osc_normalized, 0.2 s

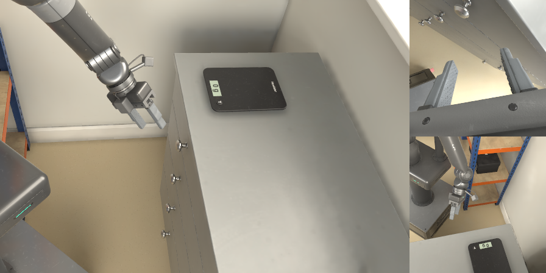R 236 472 170, 56 18 -81, 81 9 58, 61. Camera 658 -126 1046, -26 58 -77, 81 56 15

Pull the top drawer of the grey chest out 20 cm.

[0.029, 0.111, -0.126, -0.114, -0.047, 0.190, 0.06]
